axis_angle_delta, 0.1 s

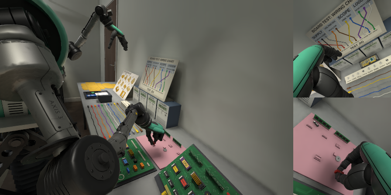R 453 -192 67, 6 -2 -100, 99 -13 6, 0, tips 15 38 124, 16 54 125, 7 45 63, -10 42 56, -22 41 51. L 451 264 498, -1 0 -100, -100 0 1, 96, tips 15 12 123, 21 -106 124, 4 -106 125, -13 -107 122, -28 -104 102. Base. Camera 79 -610 478, 56 77 -31, 82 -57 9

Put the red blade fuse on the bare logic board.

right position: -4.2 -3.5 -0.5; rotation: -0.62 -0.55 -0.56 0.6; thumb: 0.1 1.2 -0.5; index: 0.2 -1.2 -0.5; middle: 0.0 0.0 0.0; ring: 0.0 0.1 -0.1; little: 0.1 0.0 0.0
left position: 0.0 0.0 0.0; rotation: 0.91 -0.40 -0.08 0.1
